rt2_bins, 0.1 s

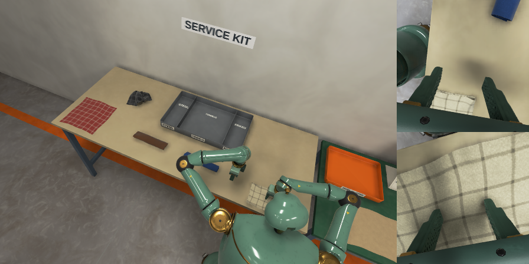R 421 -14 23, 0 -1 -100, 4 100 -1, 62. L 420 251 144, 1 1 -100, 100 -3 1, 60. Base. Camera -253 277 1287, 59 18 -78, 37 -93 7

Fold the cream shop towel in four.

0 128 128 125 128 128 128 111 128 128 128 128 128 128 116 128 128 128
